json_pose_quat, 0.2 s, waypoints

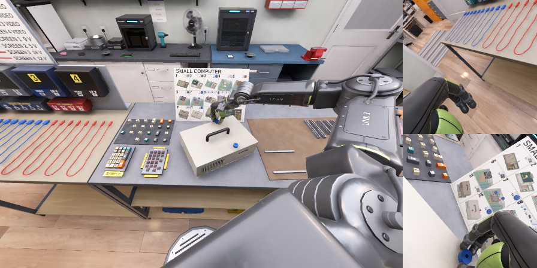R 505 -344 113, 0 0 -100, 98 22 0, 16, tips 15 27 124, 24 58 126, 6 58 126, -10 40 66, -21 39 59. L 346 468 219, 0 0 -100, -82 -57 0, 39, tips 15 -20 124, 23 -74 126, 6 -74 125, -10 -40 66, -21 -39 60. Base. Head -28 48. Camera 92 -37 573, 59 -31 -74, -47 -88 0
{"right": {"position": [0.505, -0.344, 0.113], "rotation": [0.001, 0.624, 0.781, 0.000], "gripper": 0.016, "thumb": [0.015, 0.027, 0.124], "index": [0.024, 0.058, 0.126], "middle": [0.006, 0.058, 0.126], "ring": [-0.010, 0.040, 0.066], "little": [-0.021, 0.039, 0.059]}, "left": {"position": [0.346, 0.468, 0.219], "rotation": [0.001, -0.887, 0.462, 0.001], "gripper": 0.039, "thumb": [0.015, -0.020, 0.124], "index": [0.023, -0.074, 0.126], "middle": [0.006, -0.074, 0.125], "ring": [-0.010, -0.040, 0.066], "little": [-0.021, -0.039, 0.060]}, "base": [0.000, 0.000, 0.000], "head": [-0.487, 0.837]}

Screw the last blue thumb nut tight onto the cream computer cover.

{"right": {"position": [0.504, -0.345, 0.113], "rotation": [0.000, 0.687, 0.726, 0.000], "gripper": 0.000, "thumb": [0.015, 0.035, 0.122], "index": [0.023, 0.055, 0.124], "middle": [0.006, 0.056, 0.124], "ring": [-0.010, 0.040, 0.065], "little": [-0.021, 0.039, 0.058]}, "left": {"gripper": 0.040, "thumb": [0.015, -0.019, 0.124], "ring": [-0.010, -0.041, 0.065], "little": [-0.021, -0.039, 0.059]}}
